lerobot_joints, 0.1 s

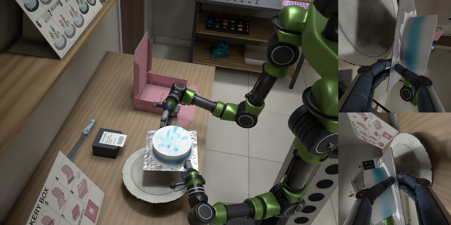R joints 14 3 98 101 -87 102, 531 -99 196, 23 85 -47, -13 -46 -88, 0, tips 0 -8 144, 12 7 146, -12 7 146. L joints 19 -10 113 103 -94 104, 424 98 197, 18 -86 -47, 10 -46 88, 0, tips 0 7 145, 12 -8 146, -12 -7 147. Torso joints 638. Base. Camera 511 896 1221, 0 -74 -68, -100 -4 5
{"right_j1.pos": 14.5, "right_j2.pos": 3.3, "right_j3.pos": 98.4, "right_j4.pos": 101.5, "right_j5.pos": -87.0, "right_j6.pos": 101.5, "right_grip.pos": 0, "right_thumb_x.pos": 0.0, "right_thumb_y.pos": -8.0, "right_thumb_z.pos": 144.1, "right_index_x.pos": 11.5, "right_index_y.pos": 7.0, "right_index_z.pos": 146.5, "right_middle_x.pos": -11.5, "right_middle_y.pos": 6.5, "right_middle_z.pos": 145.9, "left_j1.pos": 19.2, "left_j2.pos": -10.4, "left_j3.pos": 112.7, "left_j4.pos": 103.3, "left_j5.pos": -94.5, "left_j6.pos": 103.6, "left_grip.pos": 0, "left_thumb_x.pos": 0.0, "left_thumb_y.pos": 7.3, "left_thumb_z.pos": 144.9, "left_index_x.pos": 11.5, "left_index_y.pos": -8.4, "left_index_z.pos": 146.3, "left_middle_x.pos": -11.5, "left_middle_y.pos": -7.1, "left_middle_z.pos": 146.6, "t1.pos": 637.9, "forward.pos": 0.0, "left.pos": 0.0, "turn_left.pos": 0.0}

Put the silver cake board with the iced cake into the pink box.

{"right_j1.pos": 14.5, "right_j2.pos": 3.4, "right_j3.pos": 98.5, "right_j4.pos": 101.4, "right_j5.pos": -87.0, "right_j6.pos": 101.6, "right_grip.pos": 0, "right_thumb_x.pos": 0.0, "right_thumb_y.pos": 7.1, "right_thumb_z.pos": 137.0, "right_index_x.pos": 11.5, "right_index_y.pos": -11.9, "right_index_z.pos": 135.8, "right_middle_x.pos": -11.5, "right_middle_y.pos": -11.3, "right_middle_z.pos": 136.1, "left_j1.pos": 19.2, "left_j2.pos": -10.3, "left_j3.pos": 112.8, "left_j4.pos": 103.1, "left_j5.pos": -94.5, "left_j6.pos": 103.7, "left_grip.pos": 0, "left_thumb_x.pos": 0.0, "left_thumb_y.pos": -7.4, "left_thumb_z.pos": 138.2, "left_index_x.pos": 11.5, "left_index_y.pos": 13.0, "left_index_z.pos": 134.3, "left_middle_x.pos": -11.5, "left_middle_y.pos": 13.8, "left_middle_z.pos": 134.7, "t1.pos": 638.1, "forward.pos": -0.8, "left.pos": -8.7, "turn_left.pos": -0.2}
